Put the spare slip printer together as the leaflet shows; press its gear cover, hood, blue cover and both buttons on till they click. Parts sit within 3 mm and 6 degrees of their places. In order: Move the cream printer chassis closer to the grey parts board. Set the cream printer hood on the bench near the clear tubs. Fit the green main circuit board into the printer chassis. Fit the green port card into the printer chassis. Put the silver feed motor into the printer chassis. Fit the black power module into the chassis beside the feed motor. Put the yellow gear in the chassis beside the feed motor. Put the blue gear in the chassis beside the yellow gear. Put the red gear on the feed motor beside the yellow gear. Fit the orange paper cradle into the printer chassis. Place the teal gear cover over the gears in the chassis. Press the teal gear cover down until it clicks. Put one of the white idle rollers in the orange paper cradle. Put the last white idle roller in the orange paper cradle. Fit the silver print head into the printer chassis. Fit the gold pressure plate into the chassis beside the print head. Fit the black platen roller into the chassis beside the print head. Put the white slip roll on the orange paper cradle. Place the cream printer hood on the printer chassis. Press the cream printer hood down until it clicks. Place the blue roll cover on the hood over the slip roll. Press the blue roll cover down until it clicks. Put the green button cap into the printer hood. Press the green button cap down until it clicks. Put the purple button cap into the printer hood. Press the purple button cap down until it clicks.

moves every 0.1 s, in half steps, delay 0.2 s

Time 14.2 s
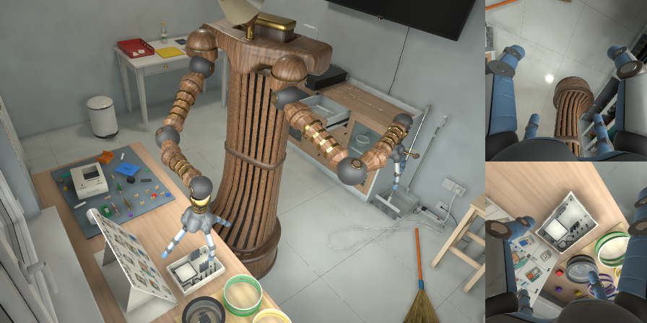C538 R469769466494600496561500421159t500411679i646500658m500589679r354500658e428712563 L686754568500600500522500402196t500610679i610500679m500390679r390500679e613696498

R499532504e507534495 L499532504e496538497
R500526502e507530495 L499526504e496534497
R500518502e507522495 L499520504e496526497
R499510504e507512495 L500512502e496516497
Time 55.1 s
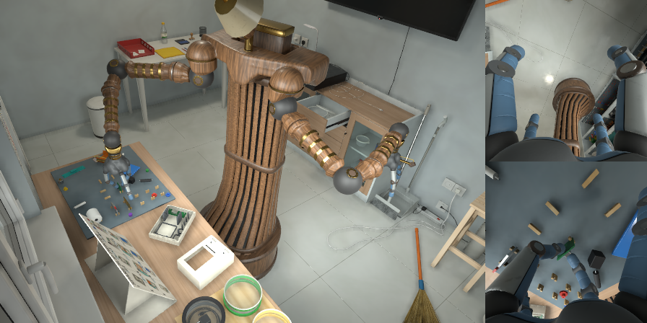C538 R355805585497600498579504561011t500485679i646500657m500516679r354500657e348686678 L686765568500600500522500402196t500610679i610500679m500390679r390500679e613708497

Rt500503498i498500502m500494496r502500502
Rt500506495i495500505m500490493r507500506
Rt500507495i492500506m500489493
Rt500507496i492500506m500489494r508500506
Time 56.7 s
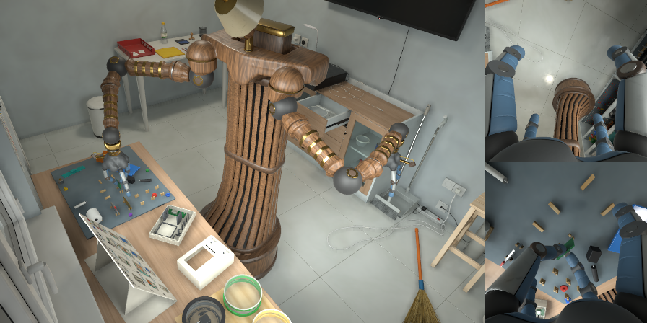C538 R355799585497600498579504561006t500487678i617500677m500513679r382500676e348683679 L686765568500600500522500402196t500610679i610500679m500390679r390500679e613708497

R505492497
R509486491500498500500
R522486477500494500500
R536490463500490500500
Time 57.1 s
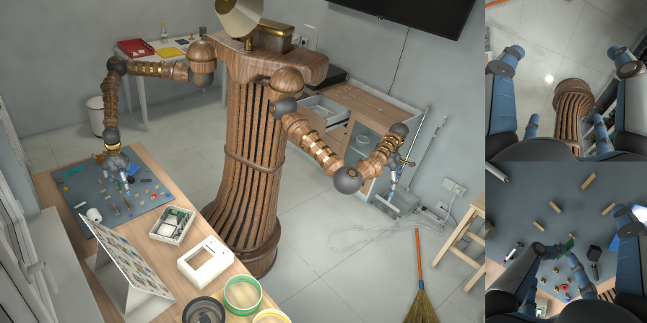C538 R356798584497600498579504561006t500487678i616500677m500513679r384500677e348682679 L686765568500600500522500402196t500610679i610500679m500390679r390500679e613708497

R548492450500488500500e495502441
R555494441500486500500e494500428
R560496436500484500500
R560496436500484498500
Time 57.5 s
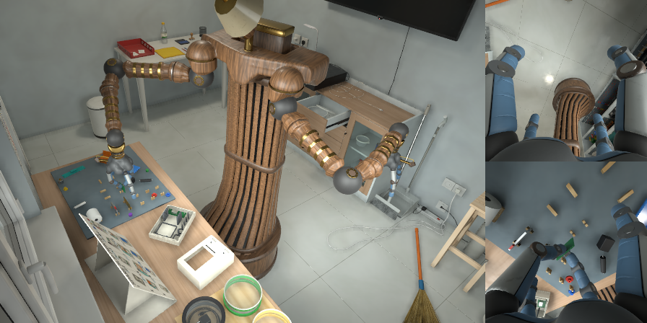C538 R366796573497600498573504569006t500487678i616500677m500513679r385500677e347682666 L686765568500600500522500402196t500610679i610500679m500390679r390500679e613708497

R560496436500484498500
R560498436498484500500e508510418
R560498436498486500500e510506421
R560498436500486500500
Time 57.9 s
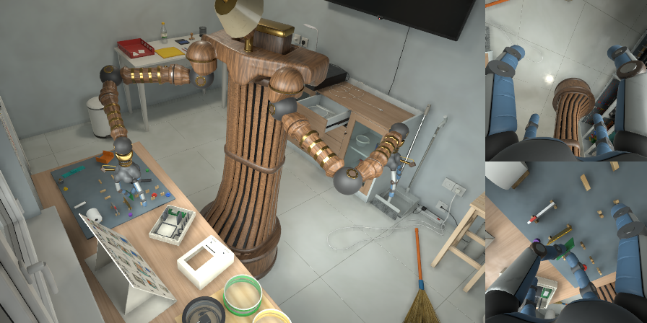C538 R380796557498600498564503577006t500487678i616500677m500513679r385500677e347685649 L686765568500600500522500402196t500610679i610500679m500390679r390500679e613708497

R560498436500484500500
R558496436498484500500
R560500438498486500500e526512419
R560500438500486500500e531508416
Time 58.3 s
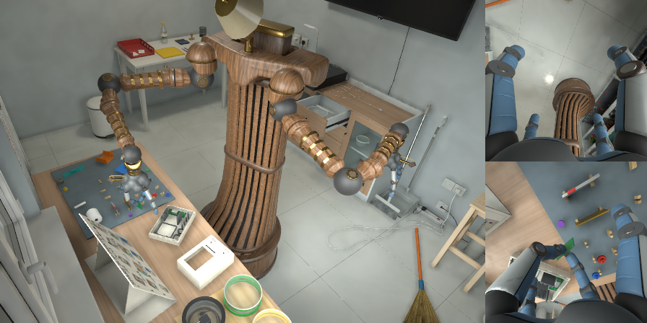C538 R392796544498600498555503583006t500487678i616500677m500513679r385500677e350687635 L686765568500600500522500402196t500610679i610500679m500390679r390500679e613709497

R560500436500484500500e532512422
R560500436498484500500e536512422
R560498436498484500500e537508427
R560498438498486498500e541510427
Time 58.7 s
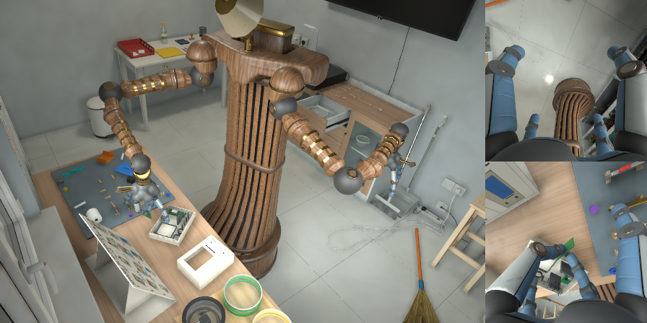C538 R405796529498600498545502589006t500487678i616500677m500513679r385500677e356689617 L686765568500600500522500402196t500610679i610500679m500390679r390500679e613708497

R555500441498486498500
R550502447498486500500
R540504459500490500500
R529506470500494500500
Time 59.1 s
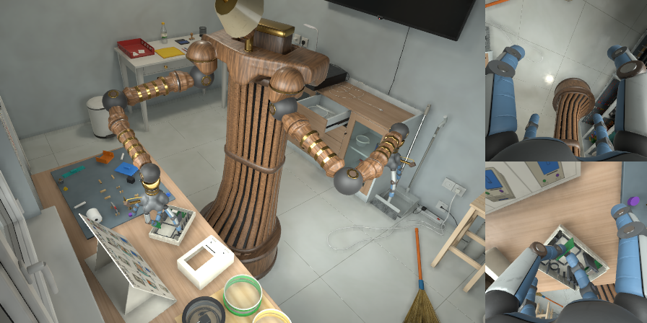C538 R419797513499600498533502594006t500487678i616500677m500513679r385500677e367692598 L686765568500600500522500402196t500610679i610500679m500390679r390500679e613708497

R516510484498496500500
R507512495
R500508500
hold
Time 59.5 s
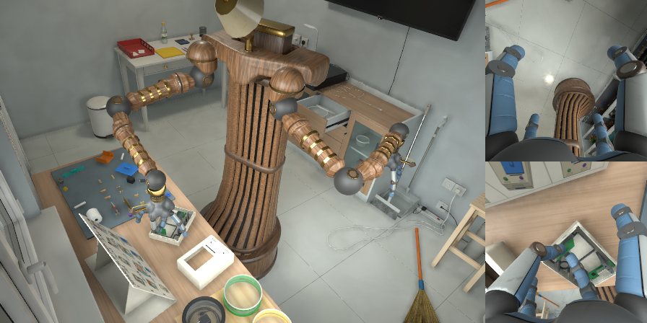C538 R424799508499600498530502595006t500487678i616500677m500513679r385500677e371694593 L686765568500600500522500402196t500610679i610500679m500390679r390500679e613708497

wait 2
R499500504
hold
R500500502
R500500502
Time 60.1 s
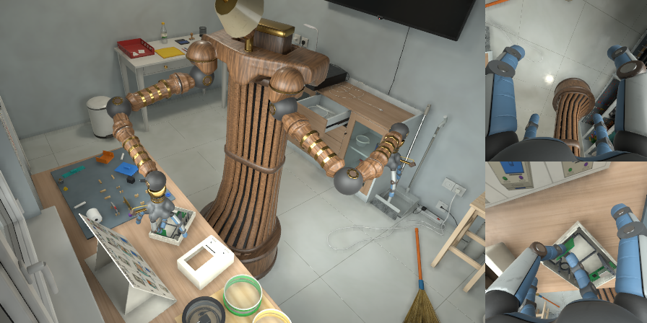C538 R424799508499600498530502595006t500487678i616500677m500513679r385500677e371695593 L686765568500600500522500402196t500610679i610500679m500390679r390500679e613708497

R500504502
R500506502
R500506502
R499506504
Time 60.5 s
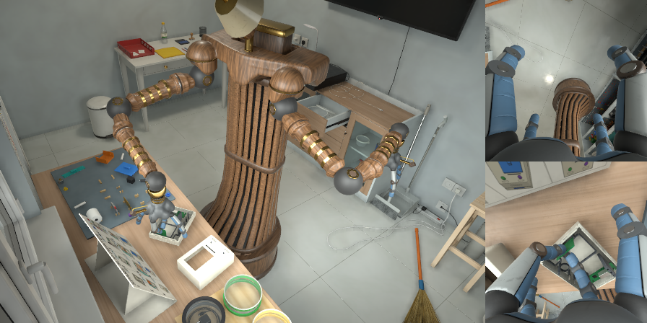C538 R424801508499600498530502595006t500487678i616500677m500513679r385500677e371696593 L686765568500600500522500402196t500610679i610500679m500390679r390500679e613708497

hold
hold
R500498502
hold
